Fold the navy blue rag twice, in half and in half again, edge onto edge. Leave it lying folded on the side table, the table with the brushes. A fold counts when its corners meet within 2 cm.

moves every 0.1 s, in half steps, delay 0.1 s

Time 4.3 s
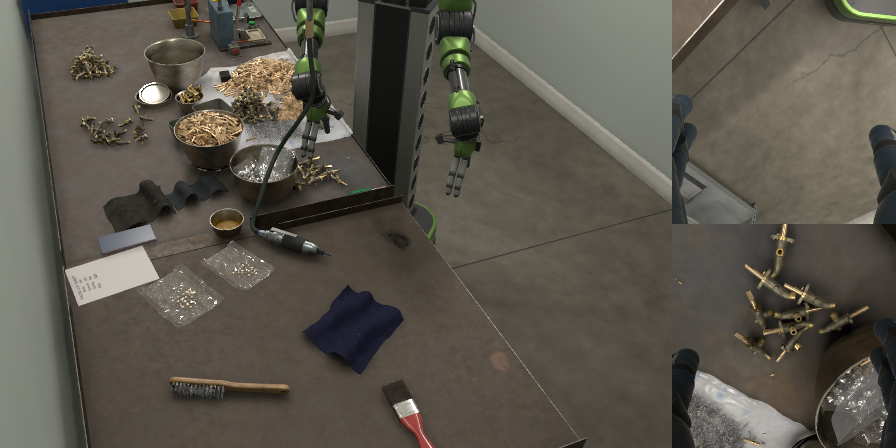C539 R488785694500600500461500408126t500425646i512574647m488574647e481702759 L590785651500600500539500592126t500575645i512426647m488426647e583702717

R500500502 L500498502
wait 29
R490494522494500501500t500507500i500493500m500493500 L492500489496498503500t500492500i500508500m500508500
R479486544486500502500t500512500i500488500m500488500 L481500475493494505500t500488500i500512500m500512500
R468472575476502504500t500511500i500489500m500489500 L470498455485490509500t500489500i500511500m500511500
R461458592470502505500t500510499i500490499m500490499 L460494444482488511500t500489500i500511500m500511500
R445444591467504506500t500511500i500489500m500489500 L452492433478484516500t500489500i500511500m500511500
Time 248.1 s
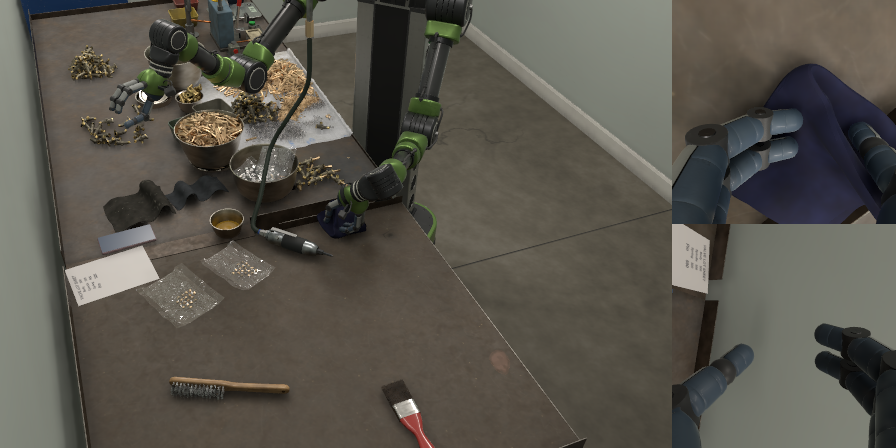C539 R365730633444539427477408468046t500468645i512531646m488531646e433745723 L509815626483598509414481548040t500561647i512504638m488504638e564773694

Lt500506499
hold
hold
L504500497505500507500
L505502493508500513500
L508502486508500513500
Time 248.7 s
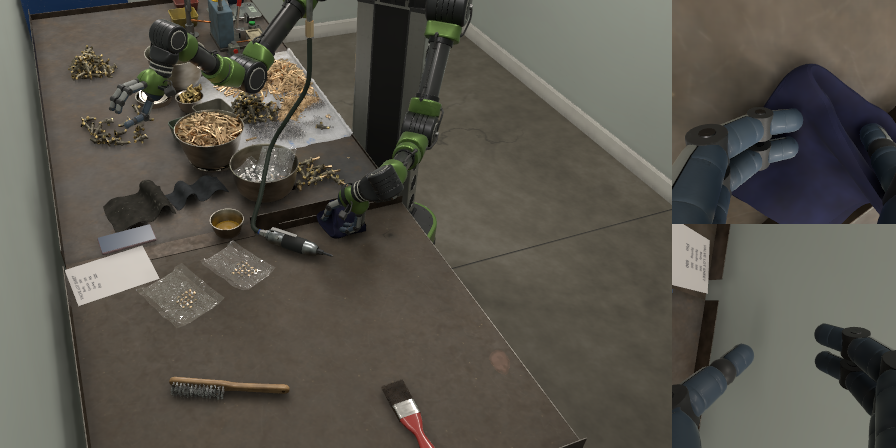C539 R365730633444539427477408469046t500468645i512531646m488531646e433745723 L509815626481598510415479548047t500568646i512504638m488504638e564773694

L511502482
L511500480503500504500
L510500478
L510500478500500502500
L511500480
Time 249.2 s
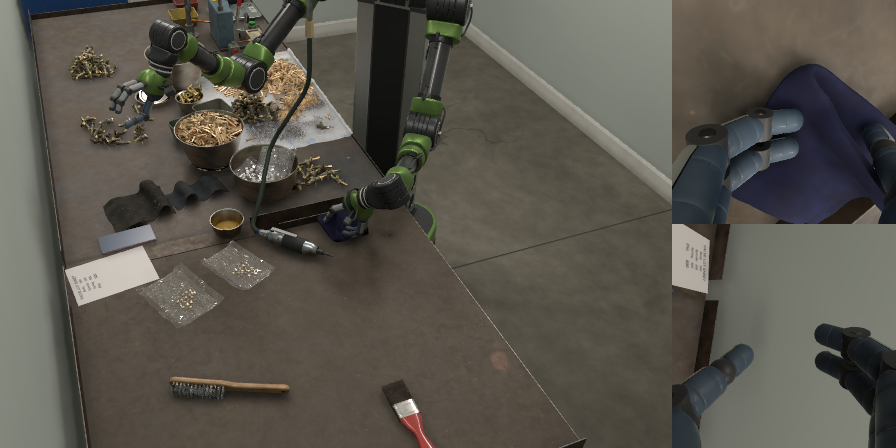C539 R365730633444539427477408468046t500468645i512531646m488531646e433745723 L511815622477596514416473547049t500570646i512504638m488504638e565770689

L508500486
hold
hold
hold
Lt500503500
Lt500510497
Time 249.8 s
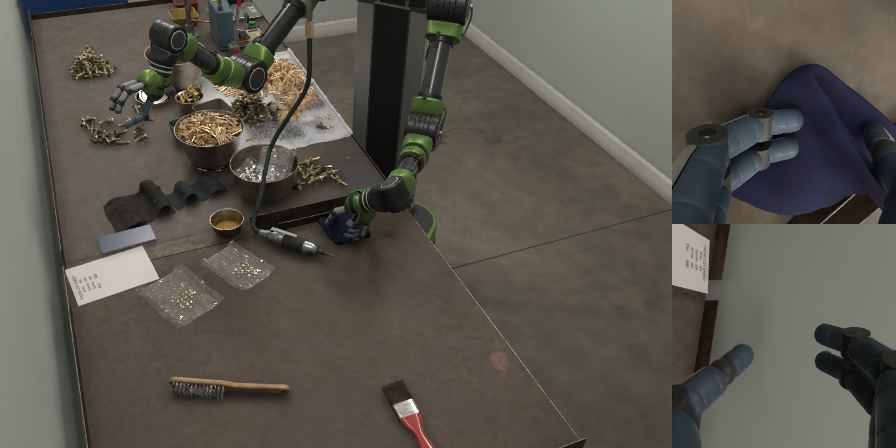C539 R365730633444539427477408469046t500468645i512531646m488531646e433745723 L512815620476596514416472547049t500570646i512504638m488504638e565769687

Lt500511496
Lt500511495
Lt500509496
Lt500507497
Lt500506497
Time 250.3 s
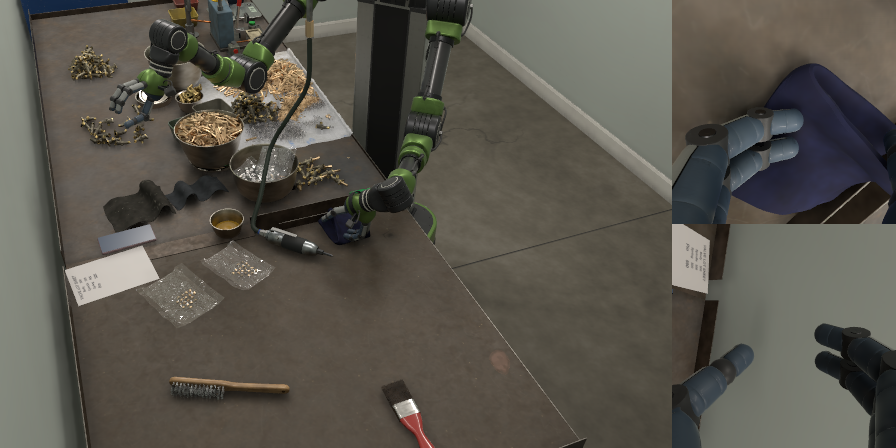C539 R365730633444539427477408468046t500468645i512531646m488531646e433745723 L512815620476596514416472547064t500586640i512504638m488504638e565769687

Lt500507496
hold
hold
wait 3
L502498502
L502494502
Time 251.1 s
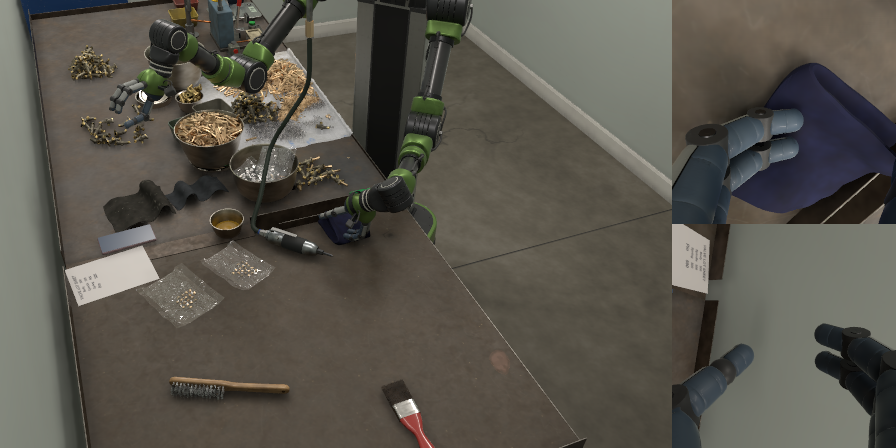C539 R365730633444539427477408468046t500468645i512531646m488531646e433745723 L512815620476596514416472547072t500593635i512504638m488504638e565769687

L500490502
L500488502
L500486502
L500486502
L500484502
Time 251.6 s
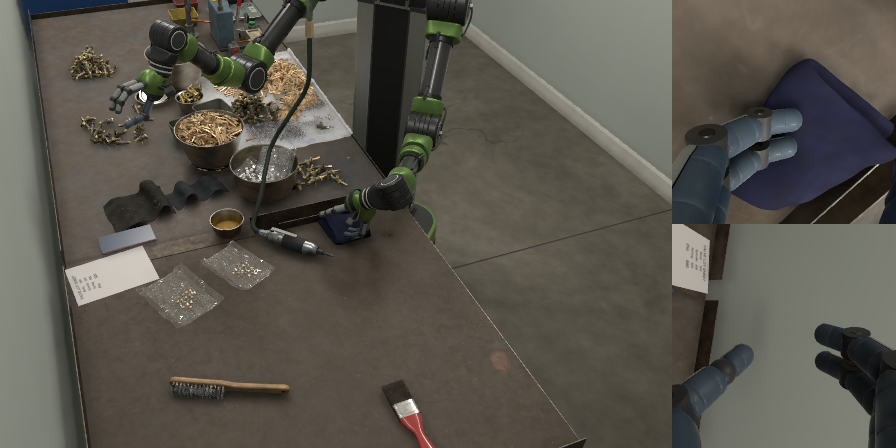C539 R365730633444539427477408468046t500468645i512531646m488531646e433745723 L512813620476596514416473547073t500593635i512503638m488503639e565769687

L502482502
L502480502
L502480502
L500478502
L500480500
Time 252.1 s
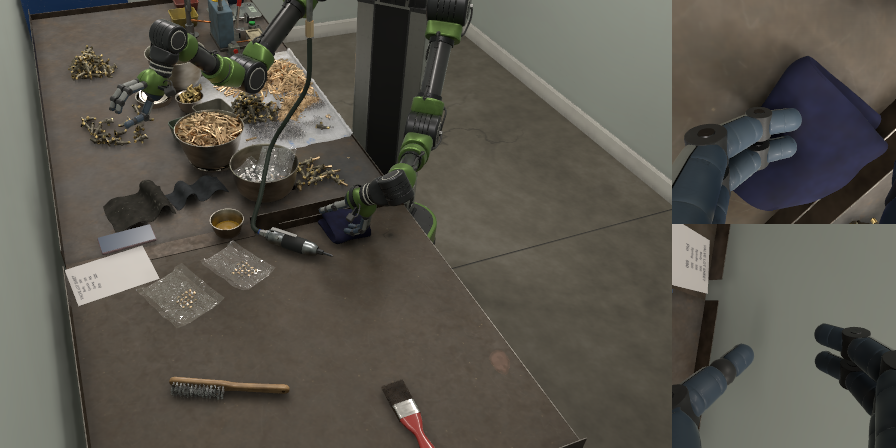C539 R365730633444539427477408468046t500468645i512531646m488531646e433745723 L512809620476596514416473547074t500593635i512503639m488503639e565769687

L500484500
hold
hold
hold
hold
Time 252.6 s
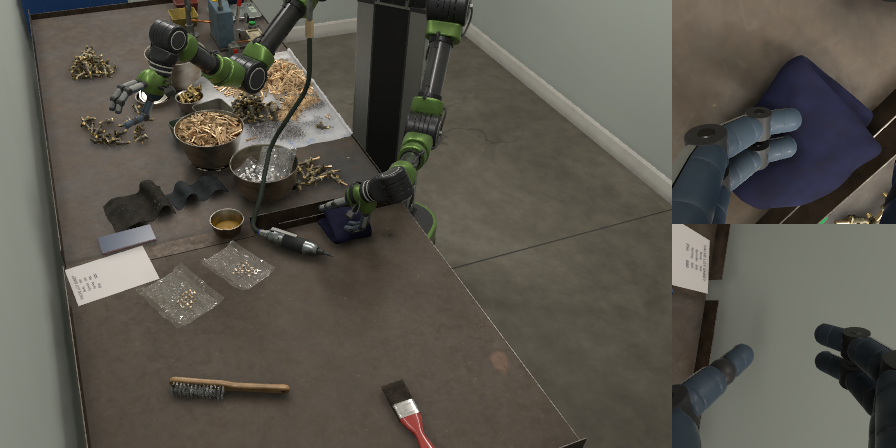C539 R365730633444539427477408468046t500468645i512531646m488531646e433745723 L512807619476596514416473547074t500593635i512503639m488503639e565768686

hold
hold
hold
L493496497500500498500
L484494493497498496500
L478494488497498494500
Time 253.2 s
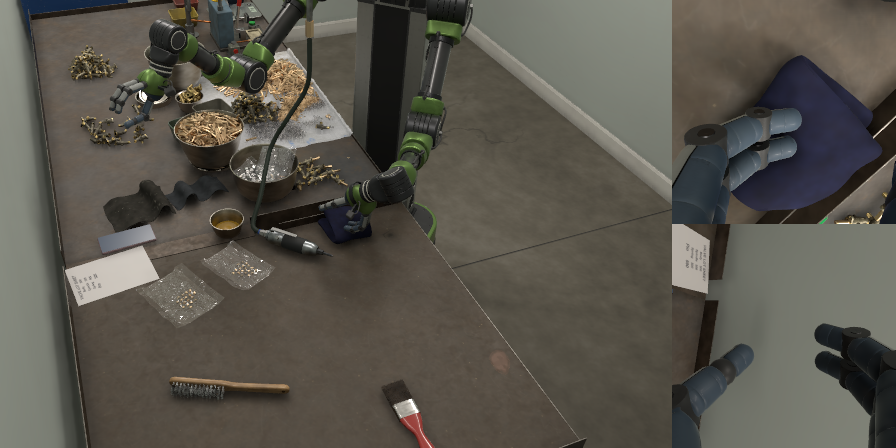C539 R365730633444539427477408468046t500468645i512531646m488531646e433745723 L512807619476596514416473547074t500593635i512503639m488503639e565768686

L476498488495500495500
L477502486495500493500
L480504487
L486504492497500496500
hold
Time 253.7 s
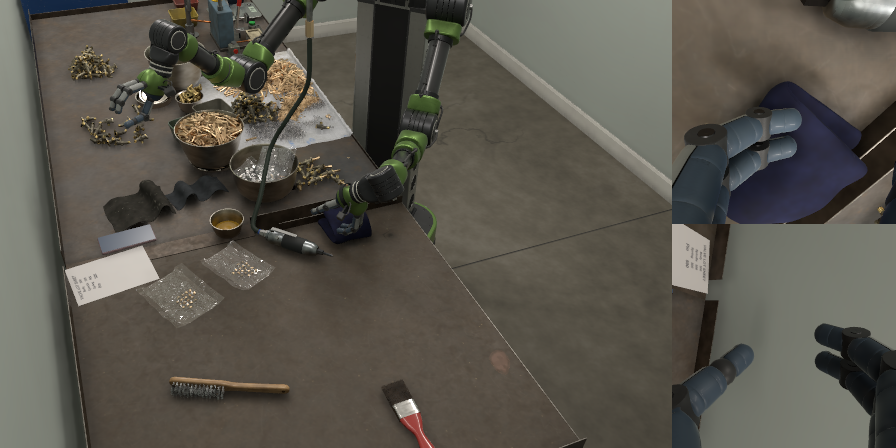C539 R365730633444539427477408468046t500468645i512531646m488531646e433745723 L507807616481598511415478547074t500593635i512503639m488503639e561765683

hold
hold
Lt500502498i500493504m500493504
Lt500492505i500490505m500490505
Lt500493504i500490504m500491504
Lt500492505i500491503m500492503
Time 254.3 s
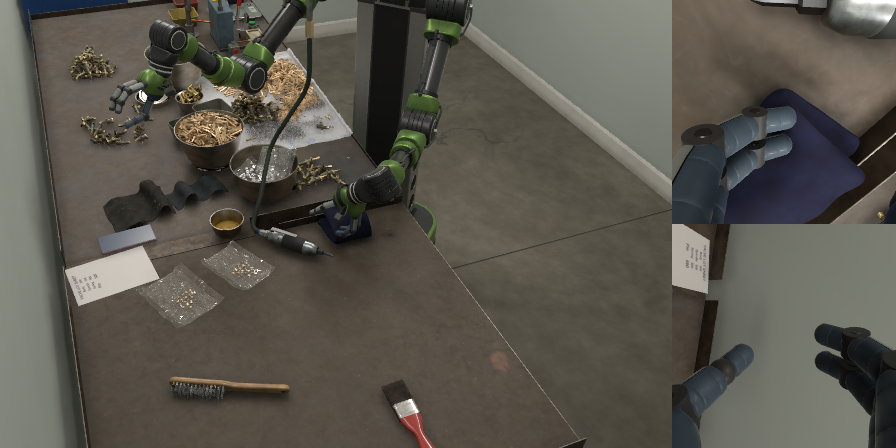C539 R365730633444539427477408468046t500468645i512531646m488531646e433745723 L506807615481598510414479547078t500593636i512498642m488497642e561764683

Lt500494503i500492502m500492502
Lt500494503i500492502m500493501
Lt500495502i500492502m500493501
Lt500495502i500492501m500493501
Lt500495502i500492501m500492501
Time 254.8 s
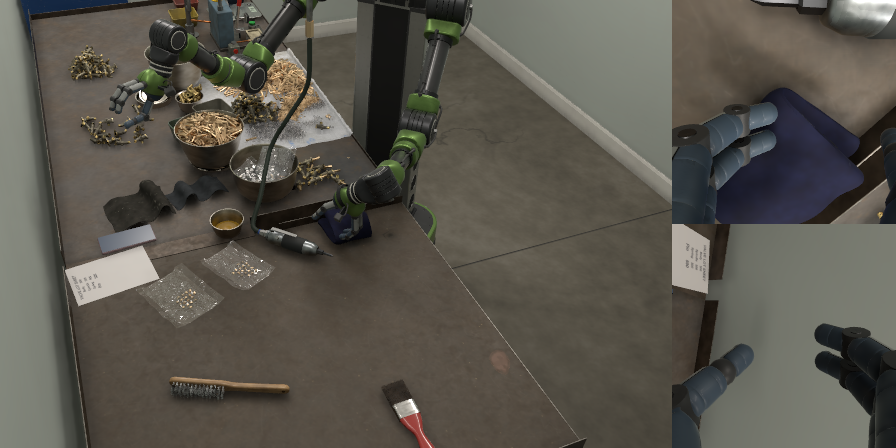C539 R365730633444539427477408468046t500468645i512531646m488531646e433745723 L506807615481598510414479547079t500581642i512485645m488486645e561764683

Lt500495502i500492501m500492501
Lt500495501i500492501m500492501
Lt500496501i500492501m500492501
Lt500496500i500495500m500493500
Lt500495501
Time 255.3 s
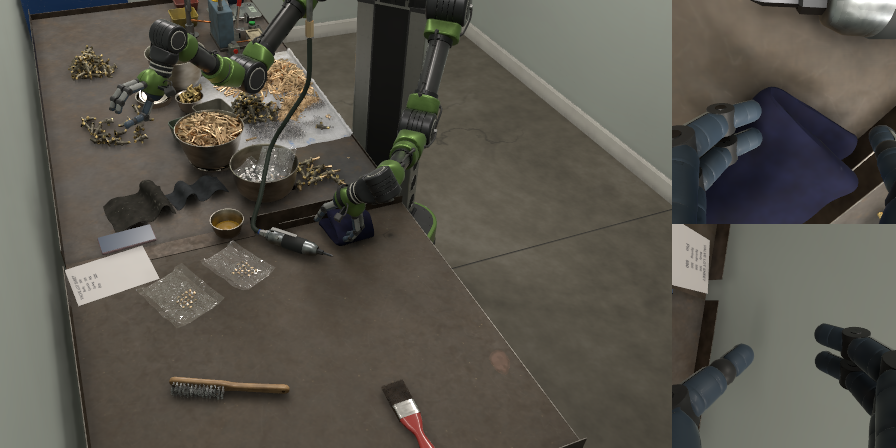C539 R365730633444539427477408468046t500468645i512531646m488531646e433745723 L506807615481598510414479547082t500574644i512474647m488475647e561764683

L497496505t500494501
L490494510t500494501i500499500
L480492516t500494500
L475490519t500494500
L477496518500500498500t500494500
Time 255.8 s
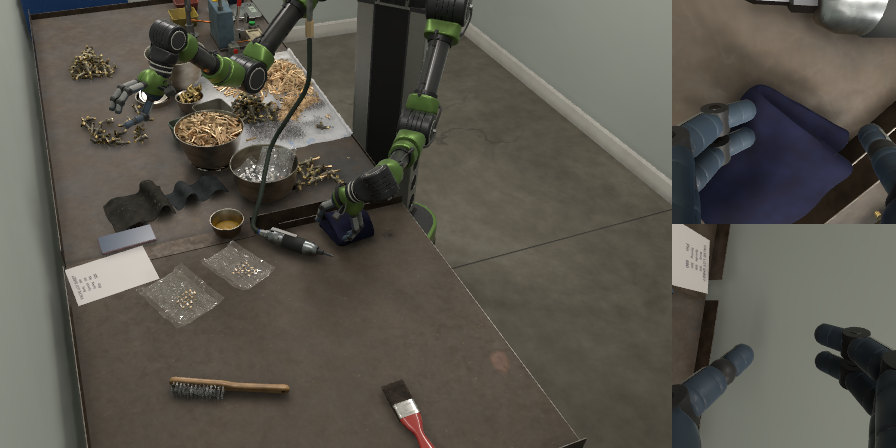C539 R365730633444539427477408468046t500468645i512531646m488531646e433745723 L504807617481598510414479547078t500565646i512471647m488471646e560764683

L482506515t500495500
L490518510t500497500
L495524505
L499524504
L502518502
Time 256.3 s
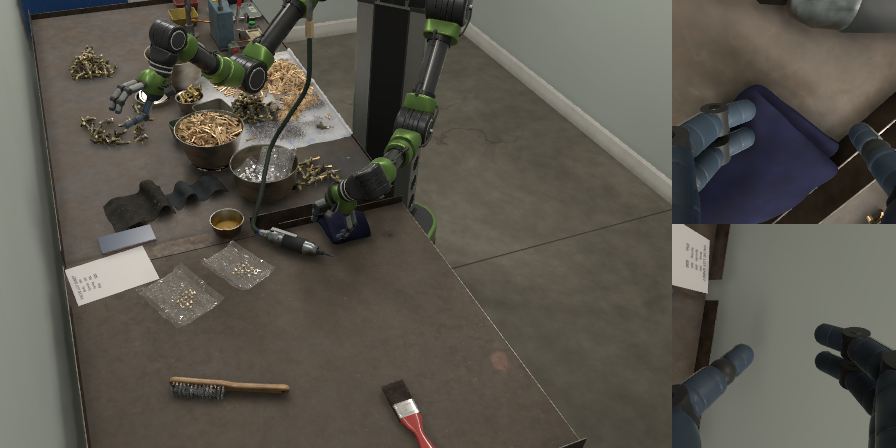C539 R365730633444539427477408468046t500468645i512531646m488531646e433745723 L500809619482598510414480547071t500559645i512471647m488471646e558765685

L503512504
L502510502
L500512502
L500512502
L501514504
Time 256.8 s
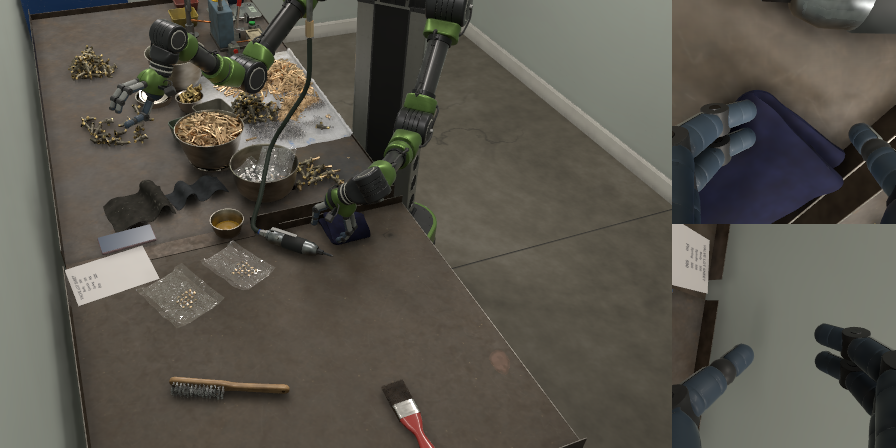C539 R365730633444539427477408469046t500468645i512531646m488531646e433745723 L500811619483598510414480547070t500559645i512472646m488471646e558765685

L501512504
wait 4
L501514504
L501516504
L501518504
L501520504
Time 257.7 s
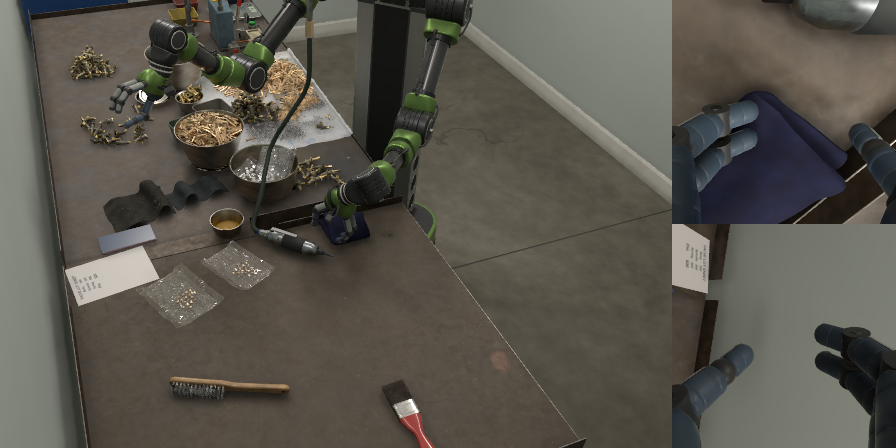C539 R365730633444539427477408469046t500468645i512531646m488531646e433745723 L500812619483598509414481547069t500559645i512473645m488473645e558765685

L501522504
hold
Lm500497502
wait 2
L499514506
L501506506
L501500506
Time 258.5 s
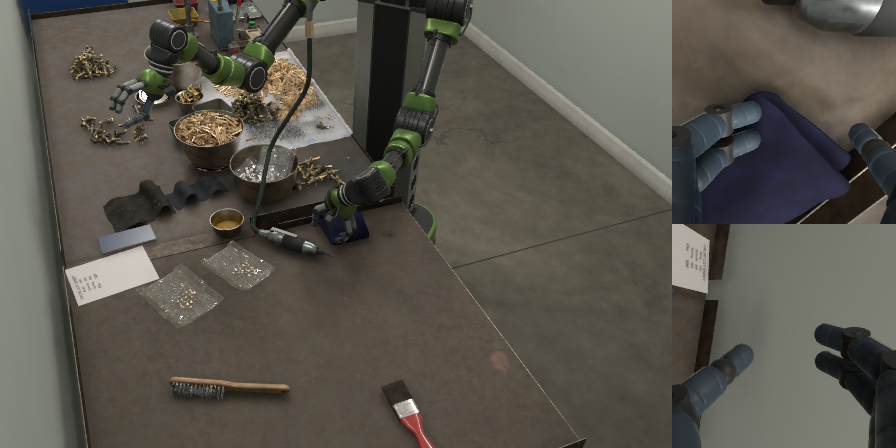C539 R365730633444539427477408469046t500468645i512531646m488531646e433745723 L500812619483598509414481547067t500559645i512475645m488475644e558765685

L501494506m500496502
L501490506
L503484504
L503480504
L502476502
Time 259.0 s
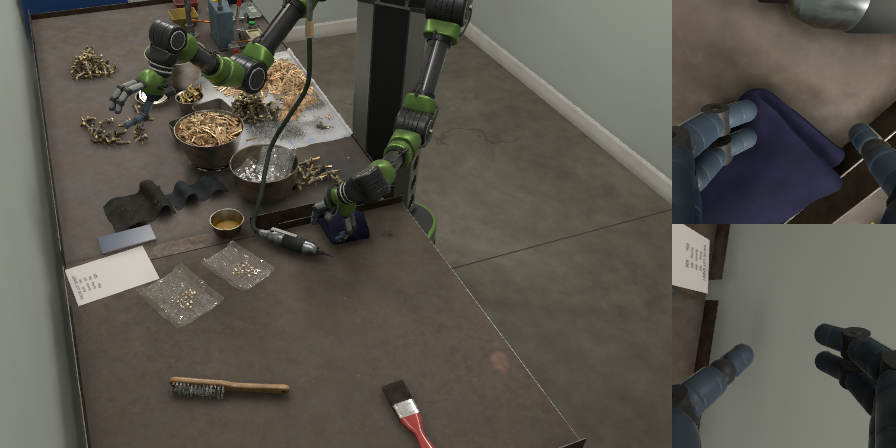C539 R365730633444539427476408468046t500468645i512531646m488531646e433745723 L500810619483598510414480547070t500559645i512471647m488472646e558765685

L502474502
L502474500
L502474502
L502474502
hold
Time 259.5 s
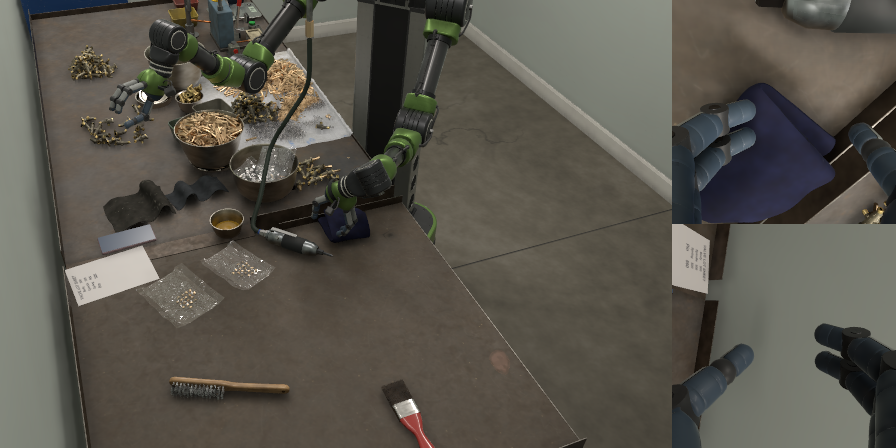C539 R365730633444539427477408468046t500468645i512531646m488531646e433745723 L500805619482598510414480547071t500559645i512471647m488471647e558765685

L500490502
hold
hold
hold
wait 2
L511480506484500499500
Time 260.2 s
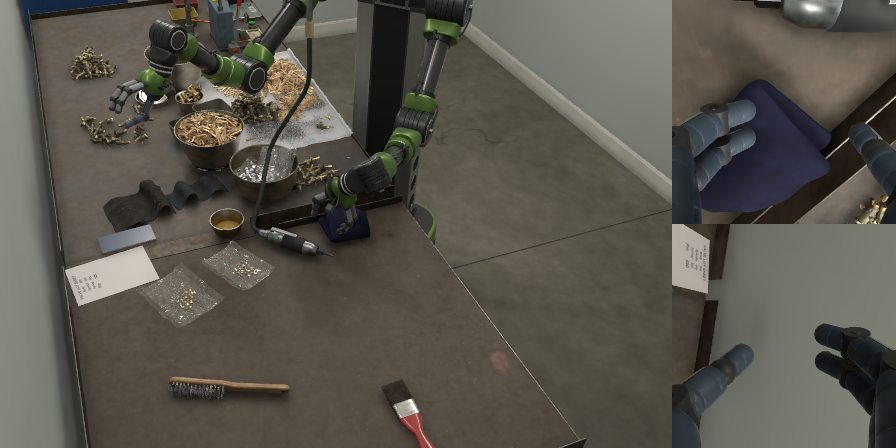C539 R365730633444539427477408468046t500468645i512531646m488531646e433745723 L500803619482598510414480547071t500559645i512471647m488471647e558765685

L520458511467498496500
L528442509446502495500
L529440501433506498500
L525460479427518503500
L517482460428530504500
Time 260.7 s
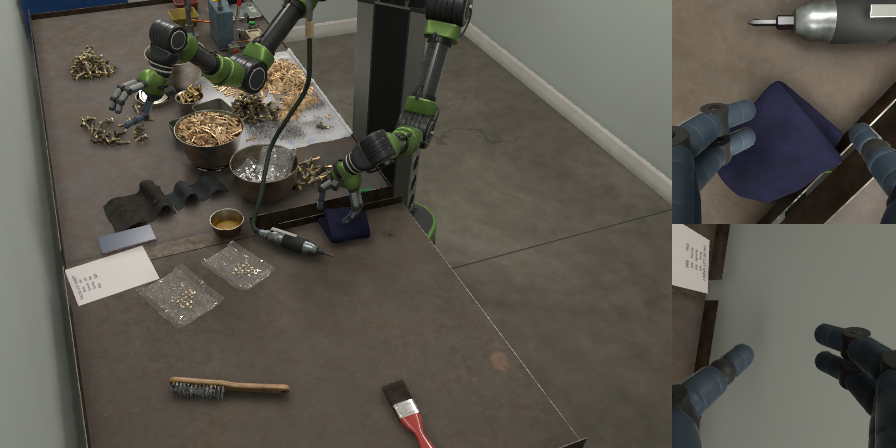C539 R365730633444539427477408469046t500468645i512531646m488531646e433745723 L504794619484596478415498553071t500559645i512471647m488471647e561772694

L514494451430538504500
L512494451429542502500
L513488457429542500500
L512484465428542496500
L512480474430542492500
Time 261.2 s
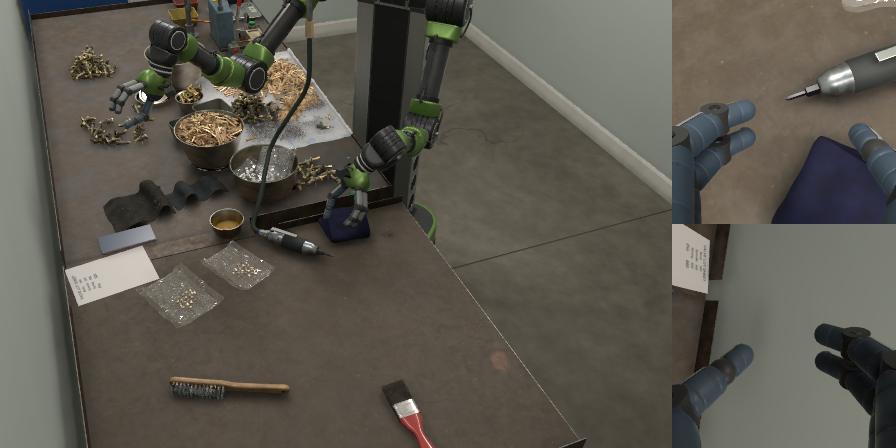C539 R365730633444539427477408468046t500468645i512531646m488531646e433745723 L507791608469572438433530568071t500559645i512471647m488471647e566779703

L511476482429542490500
L510474490431542486500
L510474498430542484500
L509476507431542479500
L511476514433542477500
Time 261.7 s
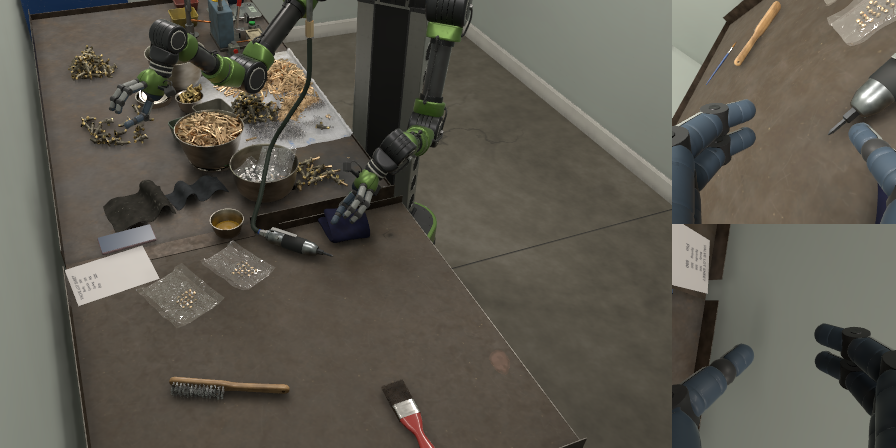C539 R365730633444539427477408468046t500468645i512531646m488531646e433745723 L508785604450537422459570559071t500559645i512471647m488471647e571783712

L510480521434540473500
L511482527434540471500
L510486533436540469500
L511490539437542464500
L512498543439540462500
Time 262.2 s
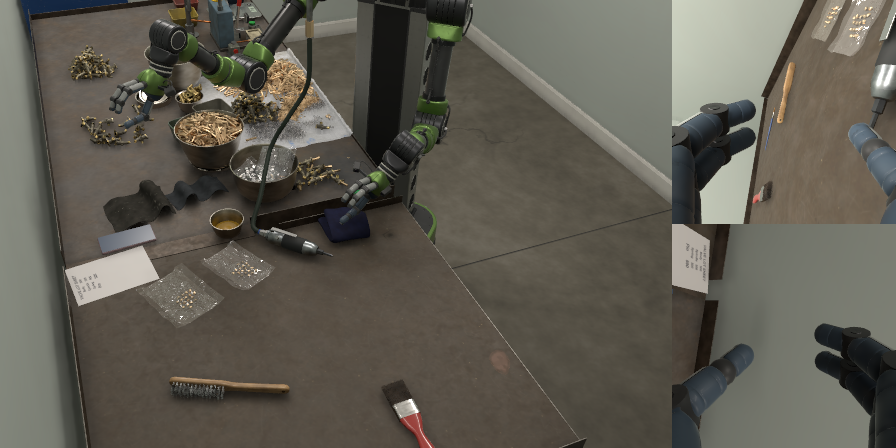C539 R365730633444539427477408468046t500468645i512531646m488531646e433745723 L510781609431512428491597524071t500559645i512471647m488471647e575787721

L514502546440540460500
L515508548440538458500
L517514550441538455500
L519520551445538453500
L523526551447538450500
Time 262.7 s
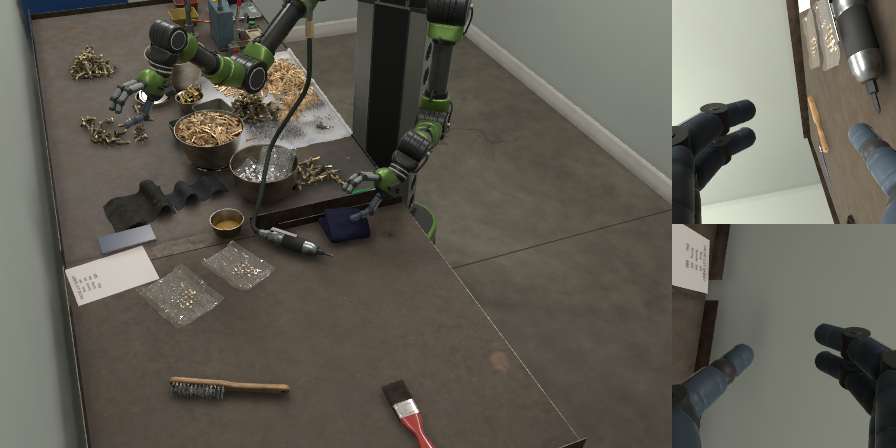C539 R365730633444539427477408468046t500468645i512531646m488531646e433745723 L513782620415508448523594476071t500559645i512471647m488471647e579789731

L527530550448536448500
L531534549448536448500
L537536546450536446500
L540540544452534443500
L546542541453532441500
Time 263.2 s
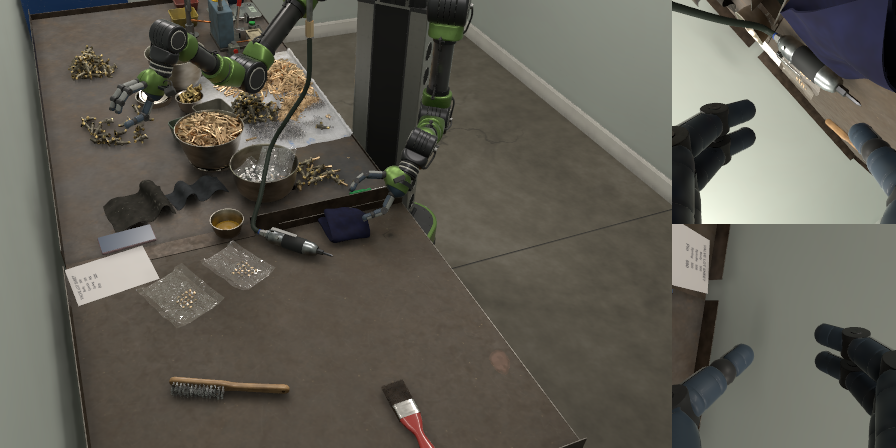C539 R365730633444539427477408468046t500468645i512531646m488531646e433745723 L519790631410527467543563435071t500559645i512471647m488471647e582789740

L549542538455532439500
L555540535457532439500
L558540530461530438500
L555534523466524445500
L546526518472520454500
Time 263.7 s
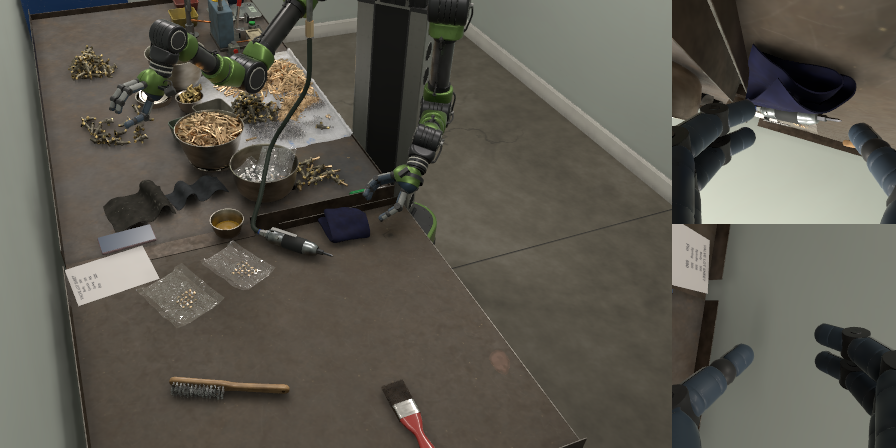C539 R365730633444539427477408468046t500468645i512531646m488531646e433745723 L531800638422557473542516411071t500559645i512471647m488471647e584789749

L530514511483512471500
hold
hold
L500500502
L500500502
hold
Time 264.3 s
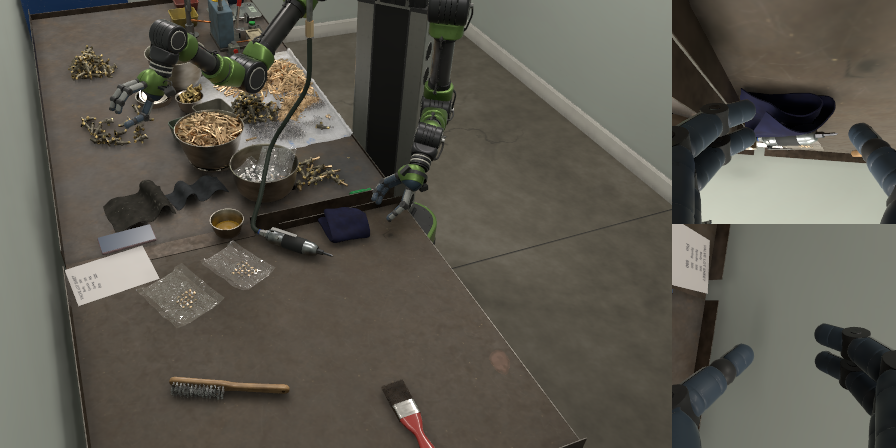C539 R365730633444539427477408468046t500468645i512531646m488531646e433745723 L536803640431567472537500407071t500559645i512471647m488471647e585789753

hold
Lt500498503i500489501m500489501
hold
Lt500500502i500489501m500489501
Lt500504500i500489500m500489500
Lt500506500i500489500m500489500
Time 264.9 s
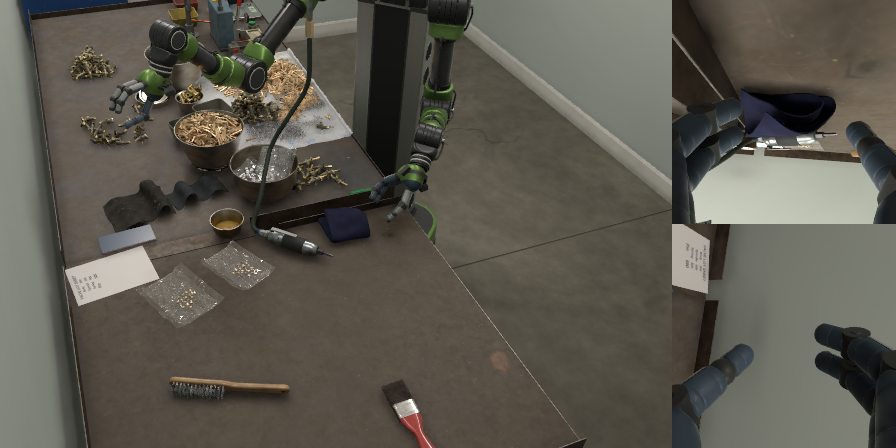C539 R365730633444539427477408468046t500468645i512531646m488531646e433745723 L536803640431567472537500407082t500558648i512459648m488460648e585789753

Lt500506500i500489500m500489500
Lt500506500i500489499m500489499
Lt500506499i500489498m500489498
Lt500507498i500489498m500489498
Lt500507498i500489498m500489498
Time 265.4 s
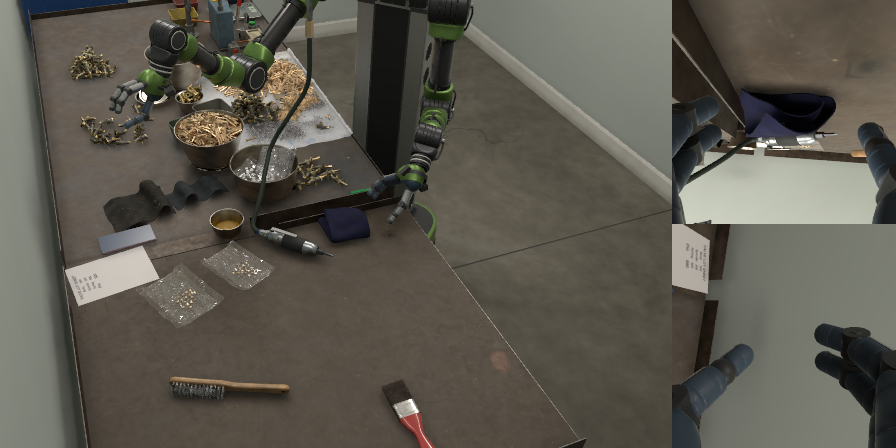C539 R365730633444539427477408468046t500468645i512531646m488531646e433745723 L536803640431567472537500407108t500568647i512442647m488443647e585789753

Lt500506499i500490498m500490498
Lt500504499i500492498m500492498
Li500493499m500494499
L500496500500500502500i500495499m500495499
L489478496507494515500i500495499m500496500
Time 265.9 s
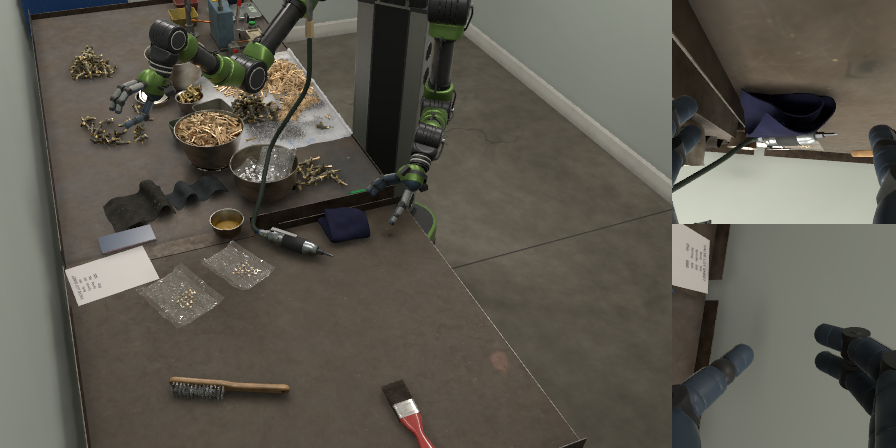C539 R365730633444539427477408468046t500468645i512531646m488531646e433745723 L535803640431567472537500407126t500575646i512429644m488430644e585789753

L476458490513484530500i500495499m500496499
L460438483523474549500m500496499
L453428474531468560500i500496499m500496499
L451426466536464567500i500496499
L454426459540460568500i500496498m500497499
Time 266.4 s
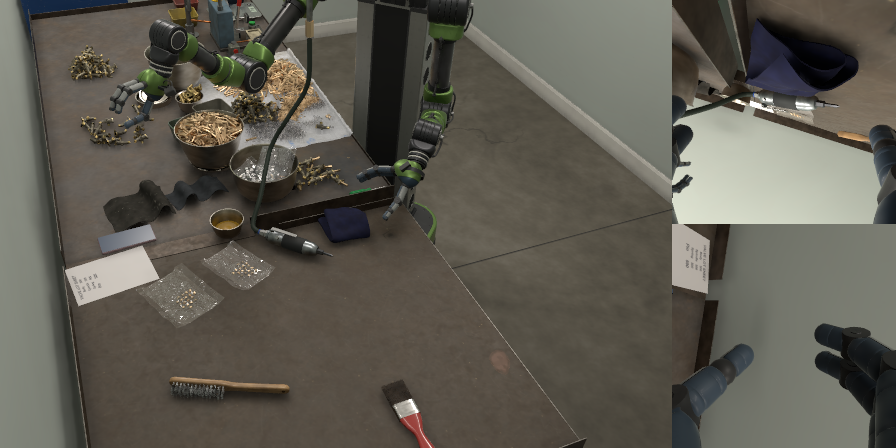C539 R365730633444539427477408468046t500468645i512531646m488531646e433745723 L528792636418548469548526416126t500575645i512422643m488424643e584789749

L460432456542458568500i500496498m500497499
L465434451542458568500i500496499m500497499
L473440448542456566500i500498500m500497500
L481446447544454565500i500498499m500497499
L486452446546454563500i500496498m500497499
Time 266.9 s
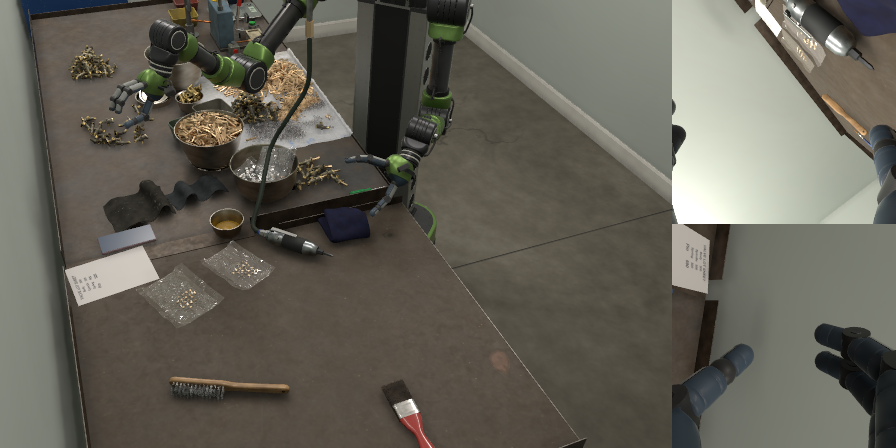C539 R365730633444539427477408468046t500468645i512531646m488531646e433745723 L519777625414517451544573448126t500575645i512416641m488419642e581789739

L492458444545452561500m500496499
L496466444547452559500i500498499m500497499
L501476445549450558500i500498499m500497498
L505484448548450557500m500496498
L508492452548448557500m500497499
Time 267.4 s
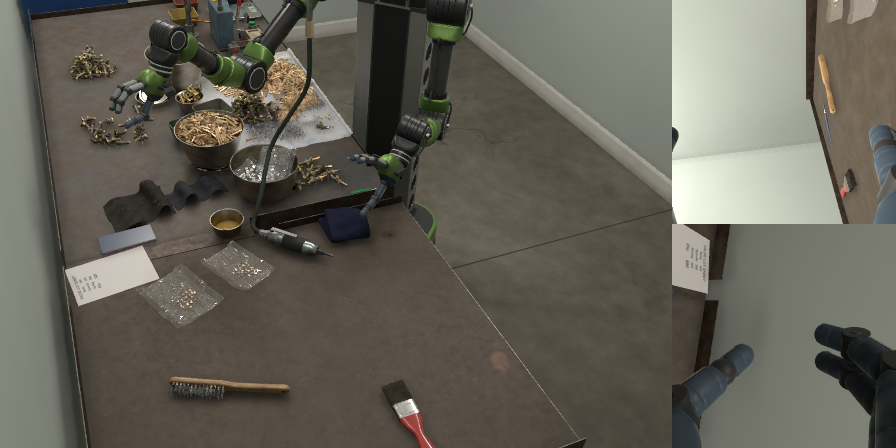C539 R365730633444539427477408468046t500468645i512531646m488531646e433745723 L518769612433503426514599492126t500575645i512413639m488414640e578788729

L511500458550448554500i500498499m500498499
L512506461552446552500m500498499
L513514467551446550500
L512522474553444548500i500498499
L511528482553444546500i500499500
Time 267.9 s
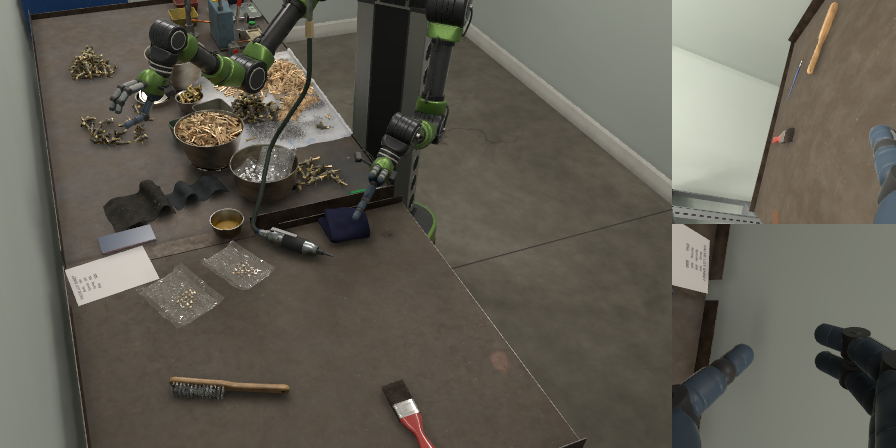C539 R365730633444539427477408468046t500468645i512531646m488531646e433745723 L521770602465515408470592526126t500575645i512411638m488410638e574786721

L510532490555444545500i500499500
L508536501554442543500
L503538508556442541500
L501542518556440539500
L498542525555440537500
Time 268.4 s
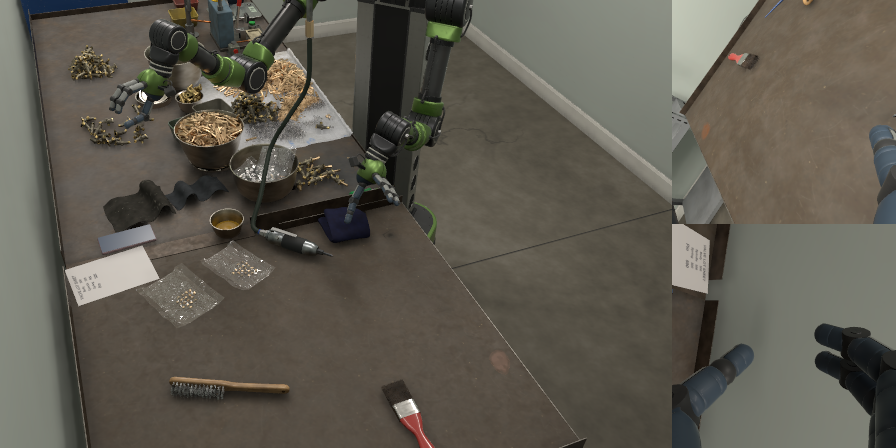C539 R365730633444539427477408468046t500468645i512531646m488531646e433745723 L523779601495547412429561537126t500575645i512409638m488410638e570784714

L492542536557438535500
L487538543556438533500
L482536550558438530500
L477534557558436528500
L472528562557436527500
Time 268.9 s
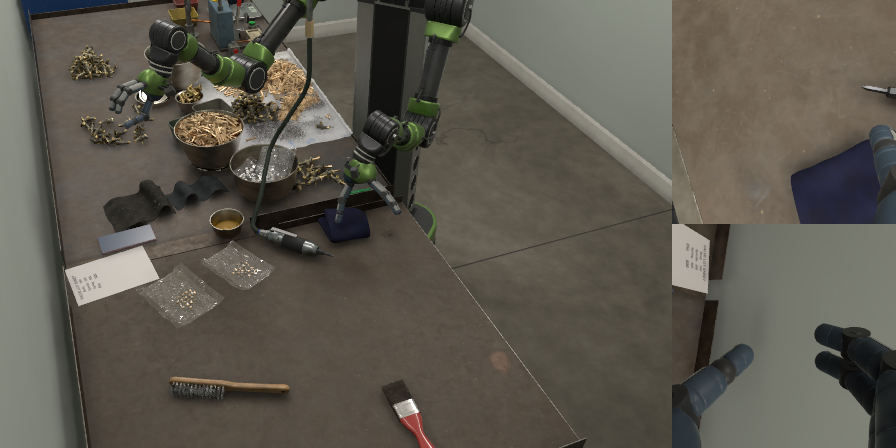C539 R365730633444539427477408468046t500468645i512531646m488531646e433745723 L521789610514581443405527515126t500575645i512409638m488410638e565781708

L467526567557434525500
L461520568557436523500
L459520566554438521500
L463516557546448516500
L469516546537458512500
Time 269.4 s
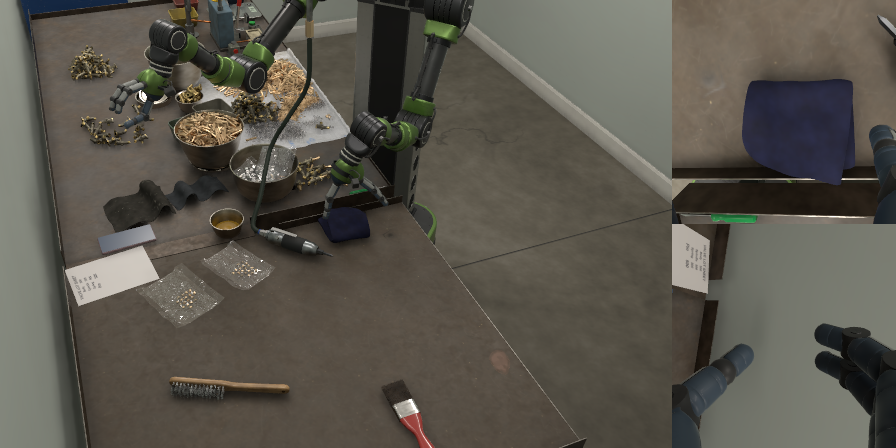C539 R365730633444539427477408468046t500468645i512531646m488531646e433745723 L513795625515598490404512475126t500575645i512409638m488410638e560777703

L481508530521476506500
hold
hold
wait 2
L502514500
L500528500
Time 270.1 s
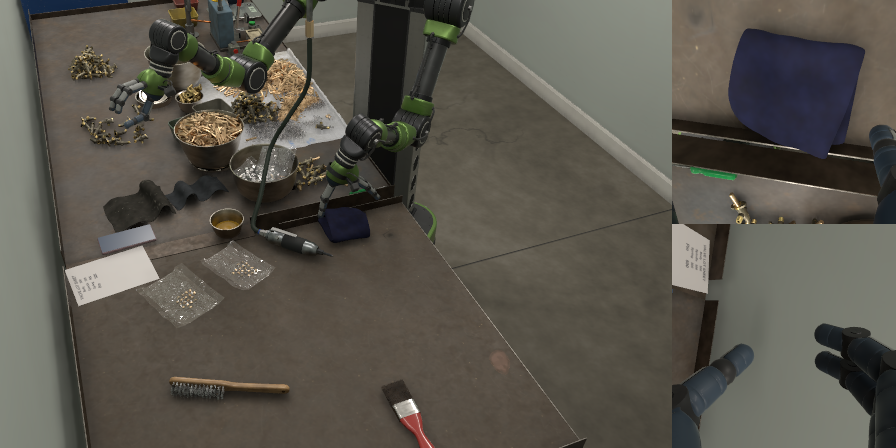C539 R365730633444539427477408468046t500468645i512531646m488531646e433745723 L509797630511599504408512463126t500575645i512409638m488410638e558776702

L498542498
L498544498
L498546498500498502500
L498546500
L498544498
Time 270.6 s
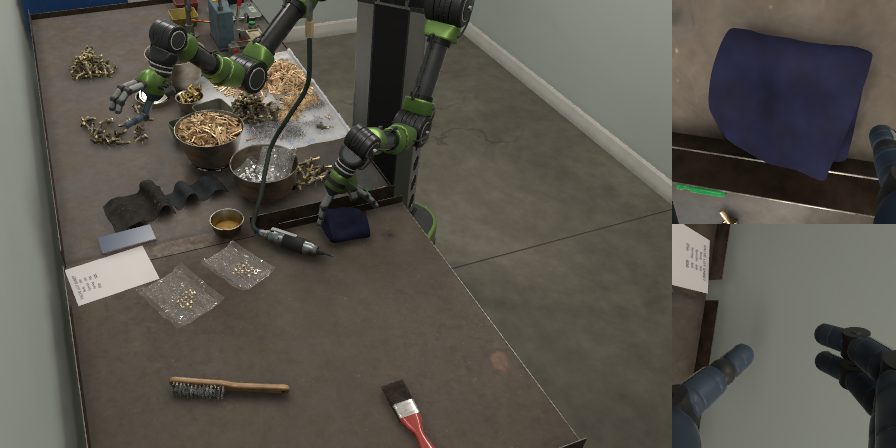C539 R365730633444539427476408468046t500468645i512531646m488531646e433745723 L508805630511599505408512463126t500575645i512409638m488410638e559778704

L498538498
L498524500
hold
hold
hold
